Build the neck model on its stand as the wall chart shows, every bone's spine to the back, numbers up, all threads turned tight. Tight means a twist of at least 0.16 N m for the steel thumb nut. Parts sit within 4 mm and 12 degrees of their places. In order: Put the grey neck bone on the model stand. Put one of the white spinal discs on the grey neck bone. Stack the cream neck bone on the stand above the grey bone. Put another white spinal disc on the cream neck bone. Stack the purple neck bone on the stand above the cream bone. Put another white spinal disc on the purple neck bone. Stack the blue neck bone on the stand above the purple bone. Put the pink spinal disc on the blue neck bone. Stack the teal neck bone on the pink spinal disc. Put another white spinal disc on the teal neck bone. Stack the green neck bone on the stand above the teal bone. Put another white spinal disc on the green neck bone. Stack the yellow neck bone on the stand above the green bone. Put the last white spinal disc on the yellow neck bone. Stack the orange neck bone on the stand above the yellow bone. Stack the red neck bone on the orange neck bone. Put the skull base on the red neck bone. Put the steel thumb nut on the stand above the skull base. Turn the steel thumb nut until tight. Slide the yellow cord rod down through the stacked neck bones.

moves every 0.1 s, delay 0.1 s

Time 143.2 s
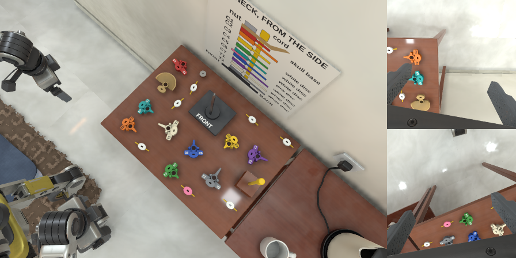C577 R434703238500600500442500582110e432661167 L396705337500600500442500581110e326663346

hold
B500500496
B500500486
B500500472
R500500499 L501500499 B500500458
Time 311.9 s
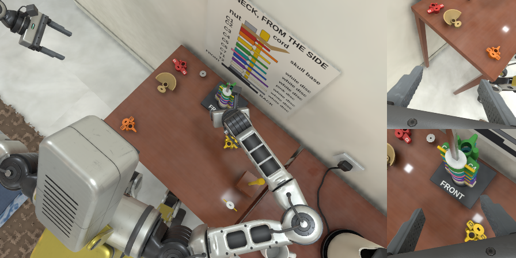C577 R527736325492589544599500517080e562672238 L392720378567573488483500401080e332683316

R502510492497481499500
R501509492497481499500
R502509492497482498500e501502498
R503509491497482498500e500501500
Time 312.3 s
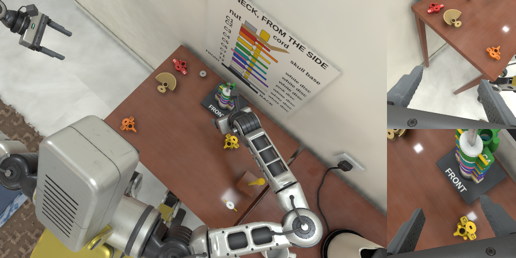C577 R528740321482591536590500544080e563675235 L392720378567573488483500401080e332683316

R502509492497481498500
R502510492497481498500
R502510492497481498500
R503509492498481498500
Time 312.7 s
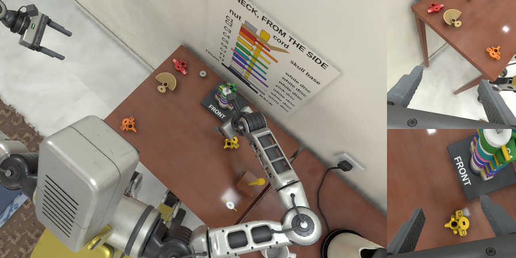C577 R529744318476594526574500568080e563676236 L392720378567573488483500401080e332683316

R503509492498481497500
R503509493498482497500
R502509493498482498500
R503509493499481498500
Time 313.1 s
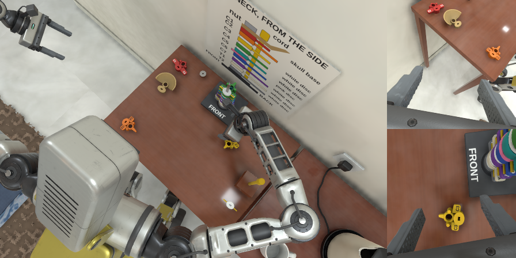C577 R530749314473595515549500587080e563679238 L392720378567573488483500401080e332683316

R504509493499481498500
R504509494499481498500
R504509494500481498500e499501505
R505509494500481498500
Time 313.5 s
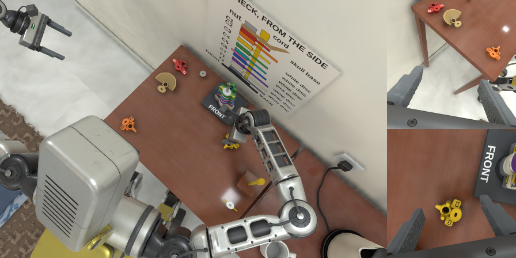C577 R532752311473596507525500597080e563680240 L392720378567573488483500401080e332683316

R505509494500482498500
R505509495500482499500
R506508495500481499500
R506509496500481499500
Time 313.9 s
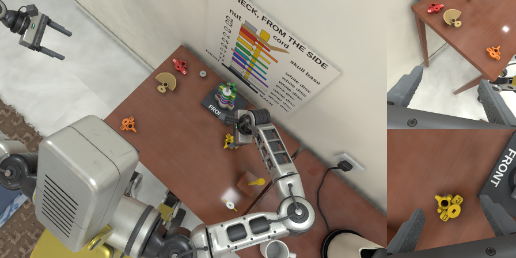C577 R534756309474597499497500600080e562681241 L392720378567573488483500401080e332683316

R506509496500481499500
R505509496500481500500
R505509497500481500500
R504510497500482500500
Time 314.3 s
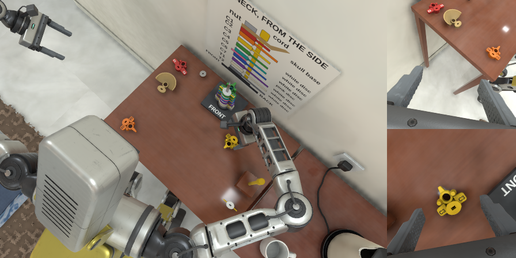C577 R537760307476597491464500593080e561684244 L392720378567573488483500401080e332683316

R504510497499483500500
R503508498499484500500e498502509
R502507499500486500500e498501508
R501507499500489500500e498501506
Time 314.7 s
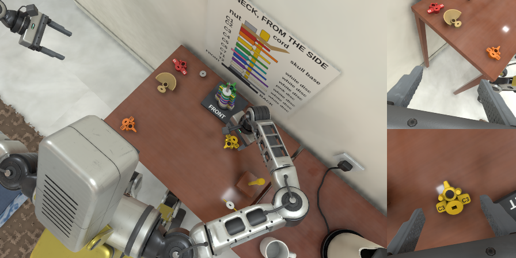C577 R538764306479597486445500583080e561685247 L392720378567573488483500401080e332683316

R501505500500492500500
R500502500
R500501500500499500500
R500500500
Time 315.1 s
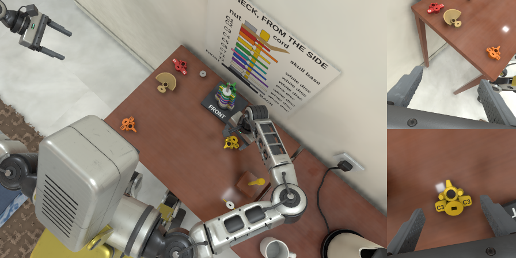C577 R539766306480597484437500578080e560686249 L392720378567573488483500401080e332683316

hold
R500502500
R500512500
R500522499
R500525499
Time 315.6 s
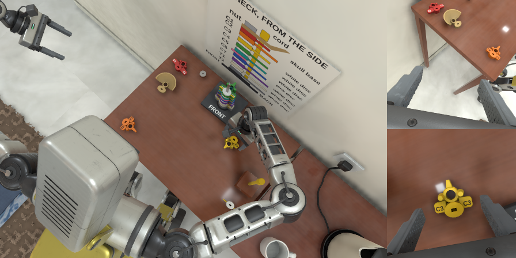C577 R538769306480597484437500578080e560687249 L392720378567573488483500401080e332683316

R500522500
R500515500
R500509500
R500505500
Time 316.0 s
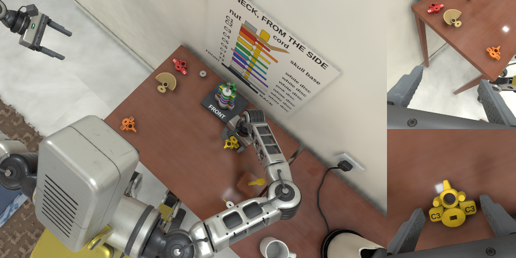C577 R538778306480597483437500578080e559692251 L392720378567573488483500401080e332683316

hold
hold
R500499500500500500471
hold
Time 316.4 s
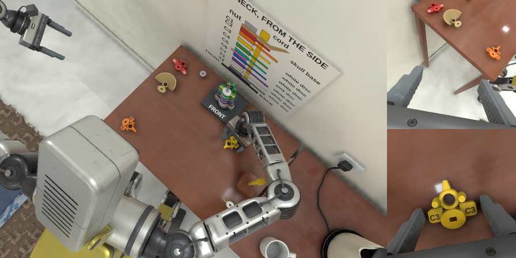C577 R538778306480597484437500578075e558692251 L392720378567573488483500401080e332683316

hold
R500500500
R500499500
R500491500
R500482500
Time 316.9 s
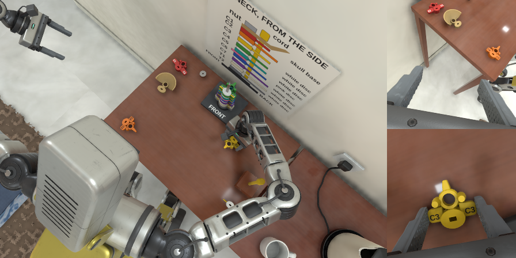C577 R538778306480597483437500578065e559692251 L392720378567573488483500401080e332683316

R500479500500504500500
R501481500500508500500
R504485500500512500500
R506488499500516500500
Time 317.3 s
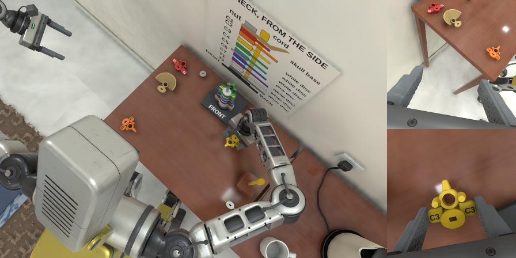C577 R539769306479597486444500583065e560688249 L392720378567573488483500401080e332683316

R509491498501518499500e505493487
R511494497501519499500e505494487
R513496497500519500500e504497486
R513497496500518500500e503499487
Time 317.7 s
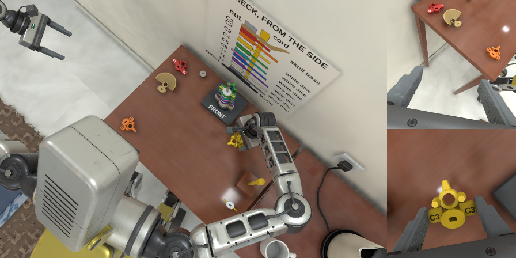C577 R543766305477597493468500595065e562686243 L392720378567573488483500401080e332683316

R513498497500518499500e503499488
R513499496500519499500e502497488
R513499497500519500500e503499488
R513499497500518500500e502501488
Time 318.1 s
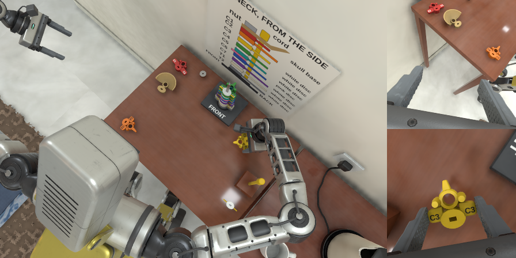C577 R549765303476597500500500600065e564685236 L392720378567573488483500401080e332683316

R513500497500518500500e502501488
R513500497500519500500e501499491
R513499497500519500500
R513499498500518500500
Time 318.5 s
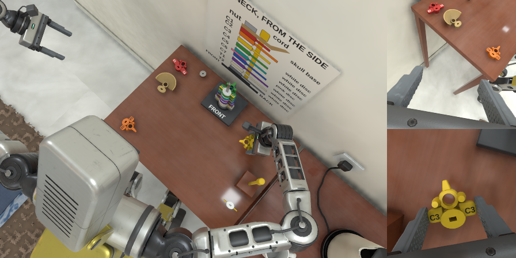C577 R555765302477597506525500597065e564685233 L392720378567573488483500401080e332683316

R513500498500518500500
R513499498500519500500
R513499498500519500500
R513498499500518500500
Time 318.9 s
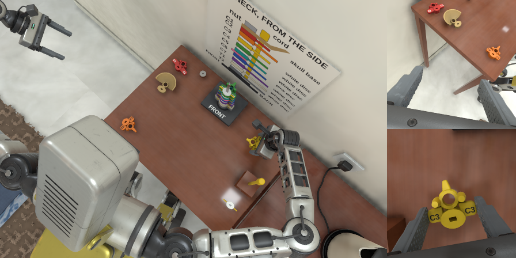C577 R560764301479597512551500586065e565685228 L392720378567573488483500401080e332683316

R514498499500518500500
R514499499501519500500
R515499499501519500500
R515500498500518500500
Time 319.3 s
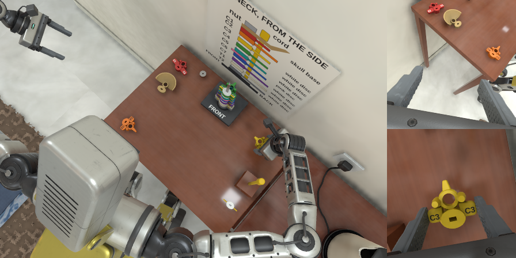C577 R566764301483597518573500568065e565685225 L392720378567573488483500401080e332683316

R516500498500518500500
R516501498500519500500
R517502498501519500500
R517503498501518500500
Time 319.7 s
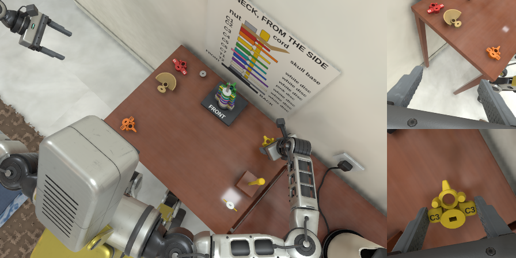C577 R574764300490597523591500542065e565685222 L392720378567573488483500401080e332683316

R516504498500517500500e499498499
R515504498500516500500e499498501
R512505499500514500500e500499501
R508507499500511500500
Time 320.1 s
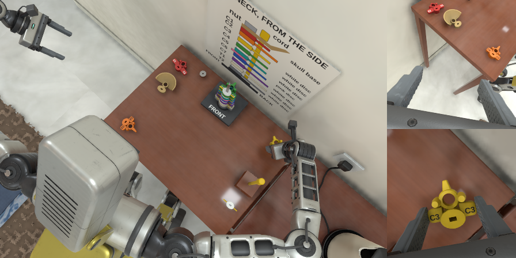C577 R580766299495597525598500521065e565685221 L392720378567573488483500401080e332683316

R504506499500508500500
R502505499500506500500
hold
hold
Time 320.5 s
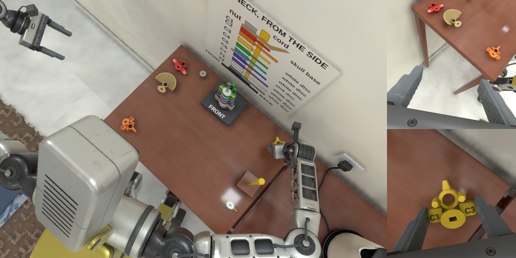C577 R582768299497597525600500509065e565685222 L392720378567573488483500401080e332683316

hold
R500501501
R500503502
R500507501
R500512500
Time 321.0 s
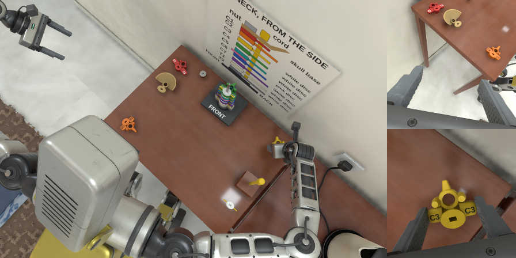C577 R582769299497597526600500509065e565686222 L392720378567573488483500401080e332683316

R500517500
R500518500
R500515500
R500511500501500500515
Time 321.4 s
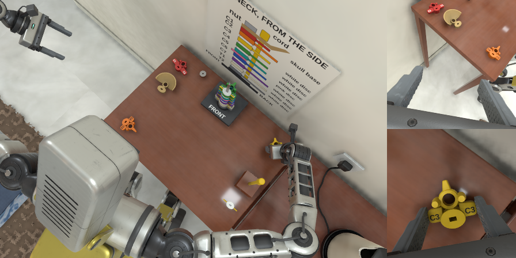C577 R582776299497597525600500509065e565688225 L392720378567573488483500401080e332683316

R500505500
hold
hold
R500500500
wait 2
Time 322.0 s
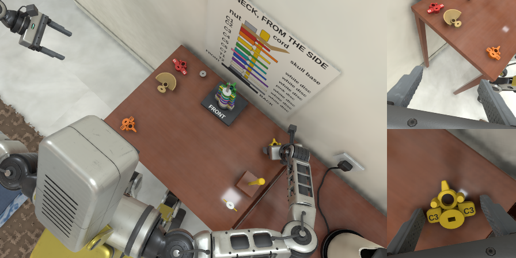C577 R582778299497596526600500509080e565689225 L392720378567573488483500401080e332683316

R500489500
R500478500
R500471500501500500500
R500471501504500500500
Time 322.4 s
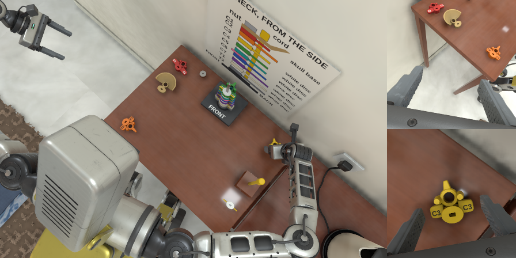C577 R582772299497596526600500509080e565687224 L392720378567573488483500401080e332683316

R500476502509500501500
R499484502514499501500
R499490502516499501500
R499495501515500502500
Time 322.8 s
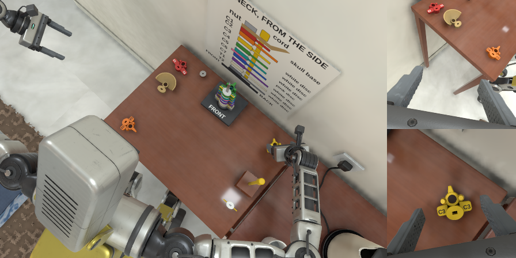C577 R582763300496591541599500510080e565686215 L392720378567573488483500401080e332683316

R499500500513501502500
R499505499511501501500
R499507500509500501500
R500507501507500501500
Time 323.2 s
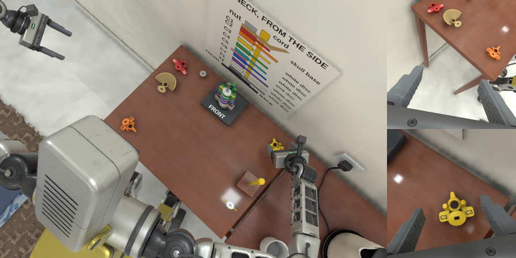C577 R581763300495582557600500509080e563688207 L392720378567573488483500401080e332683316

R501505500504500500500
R500502500
hold
hold
R500512500
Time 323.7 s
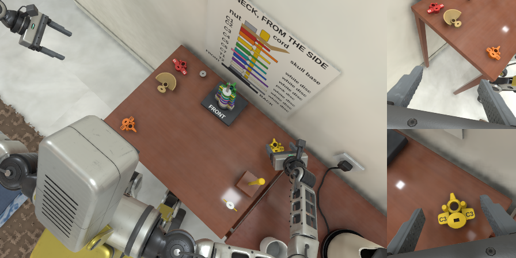C577 R581765300494579561600500510080e563689206 L392720378567573488483500401080e332683316

R500523500
R500526499
R500521500
R500515500500501500500
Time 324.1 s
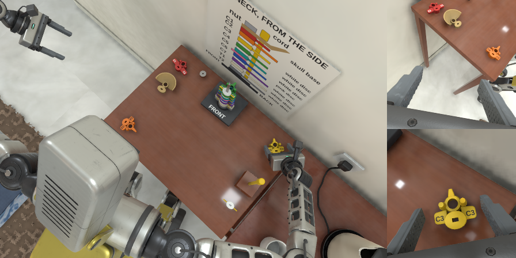C577 R581773300494579561600500510080e564691209 L392720378567573488483500401080e332683316

R500510500
R500505499
hold
hold
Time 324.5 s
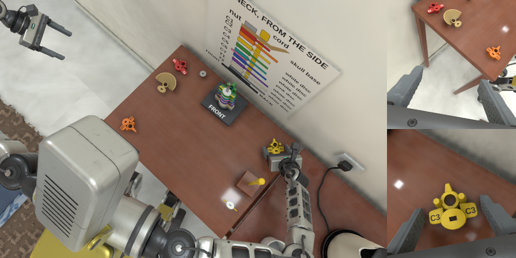C577 R581777300495579561600500509080e564693211 L392720378567573488483500401080e332683316

R500500500500500500471
hold
hold
hold
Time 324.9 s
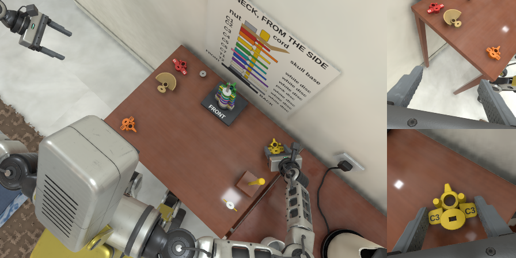C577 R581777300495579561600500509065e564693211 L392720378567573488483500401080e332683316

R500495500
R500487500
R499478501
R497471502500501500500
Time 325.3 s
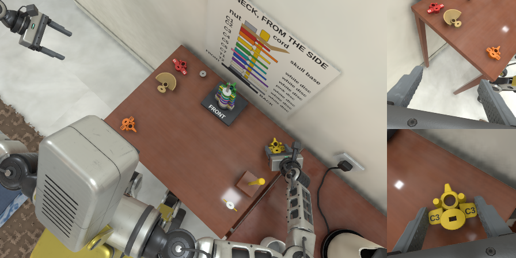C577 R581772300495579561600500509065e564691209 L392720378567573488483500401080e332683316

R493465507499502500500
R486461514499504500500e499488495 Le501500500
R480460519500505500500e501489499
R477460520500506500500e501491501
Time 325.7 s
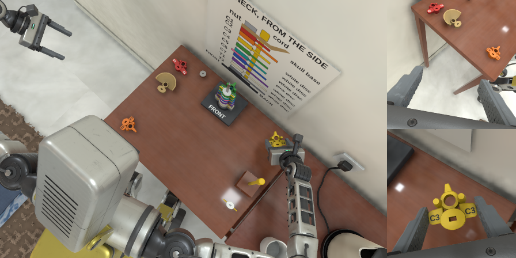C577 R576756306498579561600499504065e563686206 L392720378567573488483500401080e332683316

R476461521501508501500e501492505
R475460522502509501500e501491510
R473461521502510500500
R472461520502511500500
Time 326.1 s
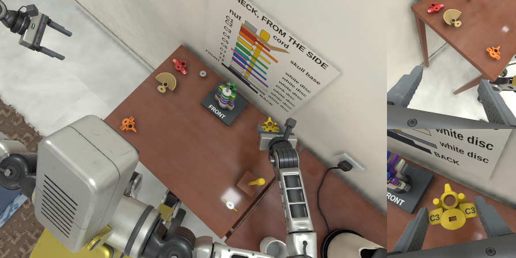C577 R564738315506578562600500491065e564682210 L392720378567573488483500401080e332683316

R472461519502512500500
R472461518502512500500
R471462518502513500500e500481528
R470463518501515500500e497475536
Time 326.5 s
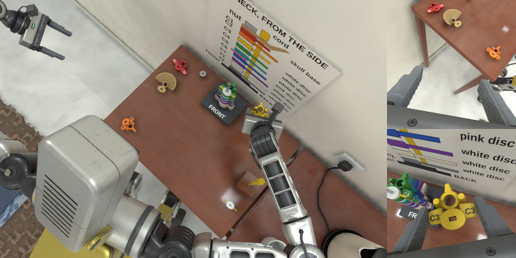C577 R554723322516576563597500475065e564678216 L392720378567573488483500401080e332683316

R470465520500515500500e493472543
R470468523500515500500
R473475527499515501500
R476483531498514501500
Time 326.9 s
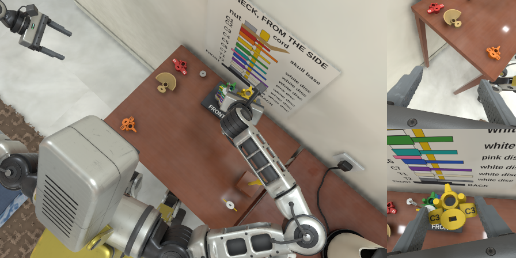C577 R540708331530576558589500454065e561667234 L392720378567573488483500401080e332683316

R480492531498512501500
R486501527499510502500
R492507520499508502500
R496510512499505501500
